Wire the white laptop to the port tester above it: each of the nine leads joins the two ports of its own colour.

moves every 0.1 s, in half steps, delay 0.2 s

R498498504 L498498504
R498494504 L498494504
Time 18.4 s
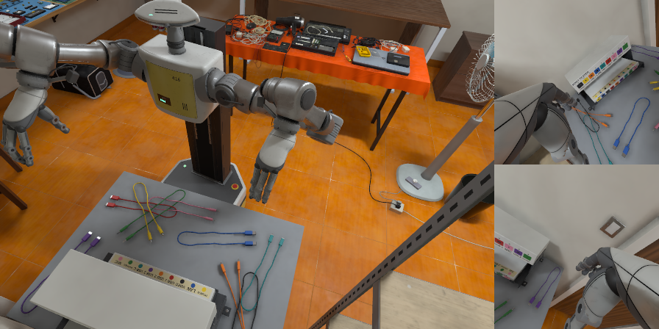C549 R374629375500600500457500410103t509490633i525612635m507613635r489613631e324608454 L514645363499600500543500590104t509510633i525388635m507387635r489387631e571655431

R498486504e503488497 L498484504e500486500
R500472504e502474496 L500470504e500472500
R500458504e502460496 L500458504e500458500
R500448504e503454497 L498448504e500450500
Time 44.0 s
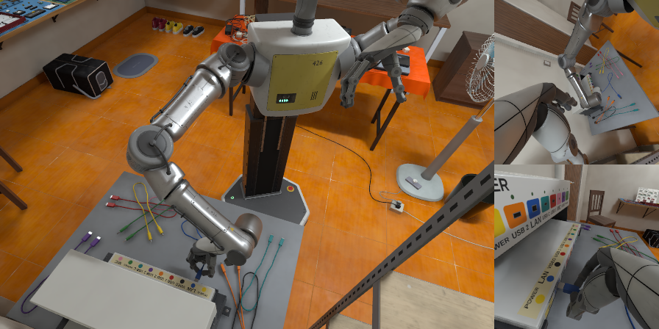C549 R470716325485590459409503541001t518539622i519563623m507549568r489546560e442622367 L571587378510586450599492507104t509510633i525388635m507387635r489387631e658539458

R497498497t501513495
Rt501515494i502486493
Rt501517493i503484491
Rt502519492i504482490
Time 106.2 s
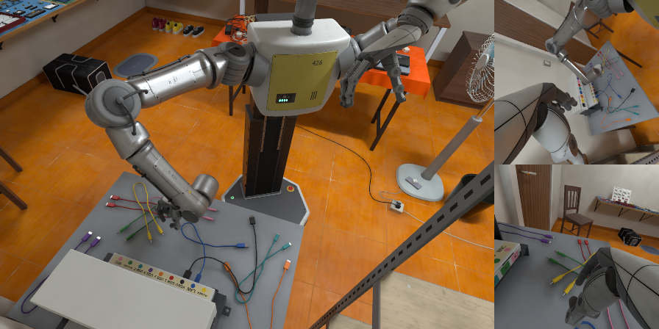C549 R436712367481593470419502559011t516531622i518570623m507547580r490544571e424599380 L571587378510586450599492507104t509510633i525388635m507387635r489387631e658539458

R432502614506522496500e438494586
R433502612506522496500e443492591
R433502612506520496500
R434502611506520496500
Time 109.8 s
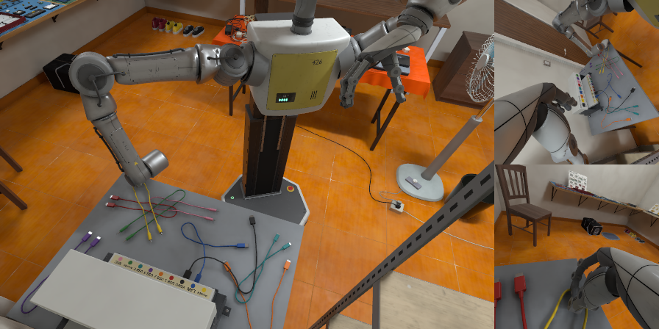C549 R394726418474595484447500585000t519547620i523555621m507547569r489545561e399601415 L570587378510586450599492507104t509510633i525388635m507387635r489387631e658539457

R508460493t503526485m500501499
Rt503526485r500501500
Rt503527486i505477484
Rt504522489i504481488m500501498r500501498
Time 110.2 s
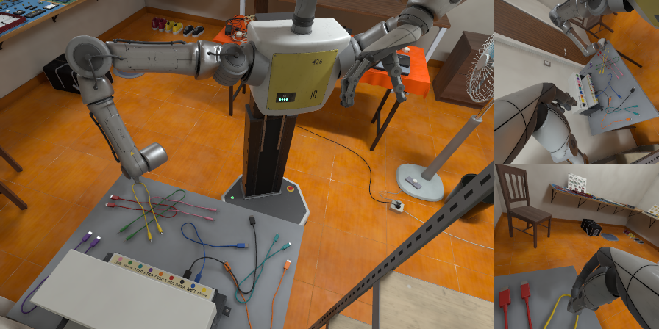C549 R395717416474595484447500585000t519546620i520555621m507548568r489546560e398593423 L571587378510586450599492507104t509510633i525388635m507387635r489387631e658539457

Rt503516492i503487491m500501497
Rt502511495i502492495r500501498
R504486500t501505498i501498498m500501497r500501498
R509460491t500499500i499503501
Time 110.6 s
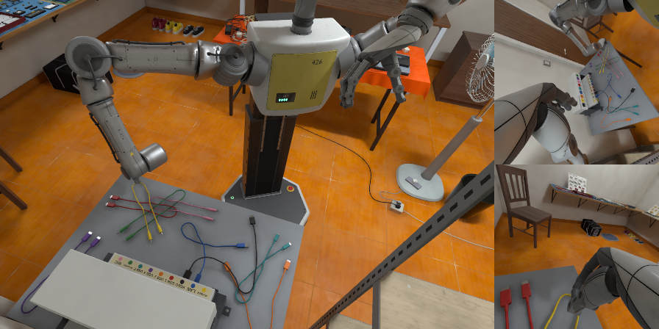C549 R395717416474595484447500585000t519545621i520555621m507550565r489547558e398593423 L571587378510586450599492507104t509510633i525388635m507387635r489387631e658539457

R514438480499500502500t500497500i498504501m500499502r500500501
R516426474i499503501m500498506r500499504
R519424469t500502499i500498499m500498508r500498506
R520422465500498500500t499495501i499504501m500498514r500496512
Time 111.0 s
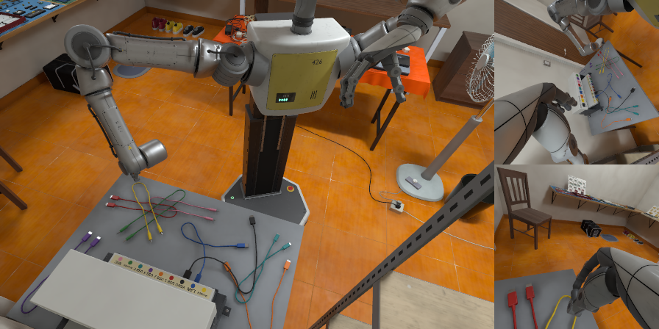C549 R397708413474595484447500585000t519543621i520559622m507549565r489547558e397589427 L571587378510586450599492507104t509510633i525388635m507387635r489387631e658539457

R522424462t500499502i500501502
R522426462500496500500i500500502r500499506
R523426460
R523426460t501504500i500496500
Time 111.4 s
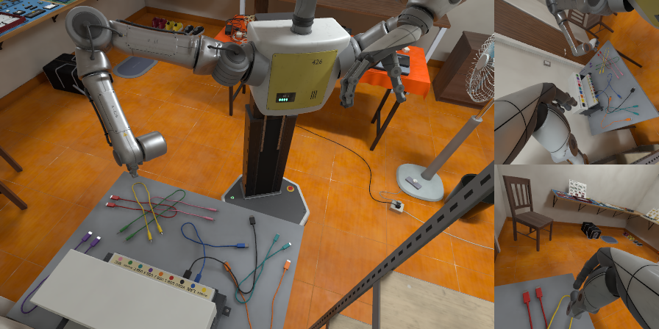C549 R401693405474595484446500584000t518541622i520561624m507546579r489543570e397583436 L571587378510586450599492507104t509510633i525388635m507387635r489387631e658539457

R524426458499498502500t502512495i501489494m500500498r500500499
R526428457499496502500t505523488i504479485m500500497r500500497
R527430455t506526485i506475481m500500496r500500497
R531432452500498500500t504519490i504481487m500500496r500500497
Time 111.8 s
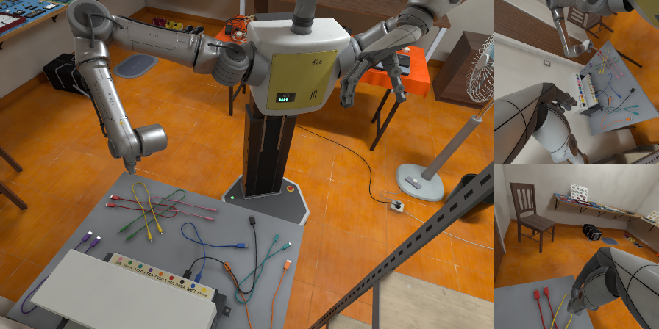C549 R406678397474595483445500583000t519545622i520556623m507547579r489543570e398581439 L571587378510586450599492507104t509510633i525388635m507387635r489387631e658539457

R531434451500496500500t503513494i504487492m500500497r500500497
R534436450t501507497i502493496m500500497r500500497
R537440449t500501499i501499499m500500497r500501497
R541448444499498502500t500498500i501502500m500500497r500501497
